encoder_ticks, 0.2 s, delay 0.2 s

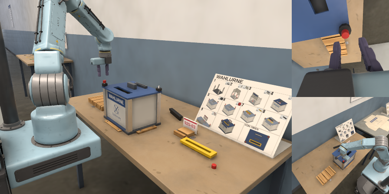R joints -69 30 -39 108 8 59 93, 418 304 1064, 0 0 -100, -100 1 0, 34. Torso joints 588. Camera -97 -738 1297, 58 76 -31, 80 -60 1
1260,2389,1601,3278,2144,2718,3101,34,588

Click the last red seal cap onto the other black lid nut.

1306,2343,1586,3330,2124,2702,3048,34,588
